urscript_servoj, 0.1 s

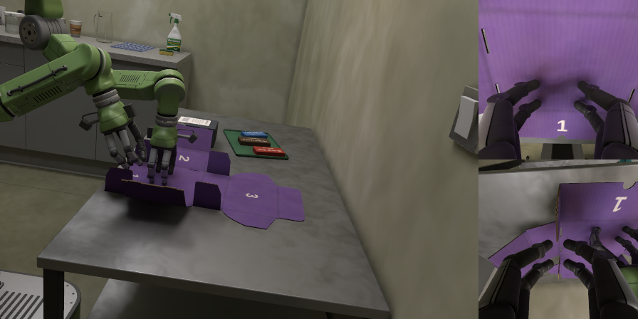R joints -20 -28 37 112 131 116 70, 442 -109 100, 47 -1 -88, 2 100 0, 16, tips 18 -16 147, 18 16 147, -18 16 147, -18 -16 147. L joints -23 -5 55 49 136 123 -111, 488 26 17, 0 1 -100, -2 -100 -1, 58, tips 18 38 146, 18 -37 146, -18 -36 147, -18 35 146. Torso joints 717. Base. Camera 693 -1093 496, 1 94 -34, 99 5 15
servoj([-0.3546, -0.4941, 0.6453, 1.9633, 2.2918, 2.0324, 1.2135]) # right
rq_move(223) # right
set_thumb([0.018, -0.016, 0.147]) # right
set_index([0.018, 0.016, 0.147]) # right
set_middle([-0.018, 0.016, 0.147]) # right
set_ring([-0.018, -0.016, 0.147]) # right
servoj([-0.4026, -0.0863, 0.9616, 0.8534, 2.3819, 2.1542, -1.9410]) # left
rq_move(137) # left
set_thumb([0.018, 0.038, 0.146]) # left
set_index([0.018, -0.037, 0.146]) # left
set_middle([-0.018, -0.036, 0.147]) # left
set_ring([-0.018, 0.035, 0.146]) # left
set_torso([0.717])
set_base([0.000, 0.000, 0.0000])

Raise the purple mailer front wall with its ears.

servoj([-0.3659, -0.4913, 0.6206, 1.9602, 2.3003, 2.0015, 1.2515]) # right
rq_move(243) # right
set_thumb([0.018, -0.011, 0.147]) # right
set_index([0.018, 0.011, 0.147]) # right
set_middle([-0.018, 0.011, 0.147]) # right
set_ring([-0.018, -0.011, 0.147]) # right
servoj([-0.4066, -0.0828, 0.9410, 0.8498, 2.3827, 2.1305, -1.9231]) # left
rq_move(135) # left
set_thumb([0.019, 0.038, 0.147]) # left
set_index([0.018, -0.036, 0.146]) # left
set_ring([-0.018, 0.042, 0.149]) # left
set_base([0.000, 0.000, -0.0001])
